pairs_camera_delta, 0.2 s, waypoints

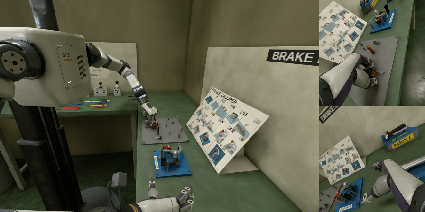R 32 247 432, 24 1 97, 96 12 -24, 96, tips 15 -12 123, 21 106 124, 4 106 125, -13 107 122, -28 104 102. L -62 117 916, -2 93 38, -79 -24 56, 19, tips 15 -30 124, 23 -63 125, 6 -64 125, -10 -40 66, -21 -39 60. Base. Camera 474, 2 -93 -37

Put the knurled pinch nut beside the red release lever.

R: position x=+0 y=+0 z=+0 index index_x=+0 index_y=+0 index_z=+0 ring ring_x=+0 ring_y=+0 ring_z=+0 | L: position x=+0 y=+0 z=+0 rotation rx=-0.3 ry=-0.2 rz=+0.4 grip=-11 thumb thumb_x=+0 thumb_y=-8 thumb_z=+0 index index_x=+0 index_y=+0 index_z=+0 middle middle_x=+0 middle_y=+7 middle_z=+0 ring ring_x=+0 ring_y=+0 ring_z=+0 little little_x=+0 little_y=-1 little_z=-1 | base forward=+0 left=+0 turn_left=+0.0
